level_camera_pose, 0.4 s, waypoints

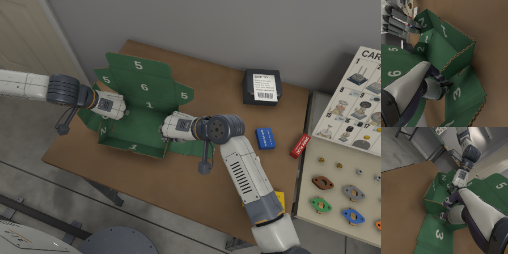R -51 651 328, -20 95 23, -94 -26 23, 0, tips 15 39 125, 25 55 127, 7 55 126, -10 40 66, -21 39 60. L -242 687 446, -8 85 52, -95 -22 23, 0, tips 14 -38 124, 20 -51 125, 5 -50 124, -10 -43 56, -22 -42 51. Camera 1513, 1 87 49, 100 -1 0
R487663332480595523406474523000t500500500i500500500m500500500r500500500l500500500 L440672361492585552405478523000t500500500i500500500m500500500r500500500l500500500

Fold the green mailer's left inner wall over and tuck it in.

R486663333480595523406474523000t503530486i496485493m499488493r500500497l500500497 L439674362491586551405477523000t499472487i500513494m500505498l501500500
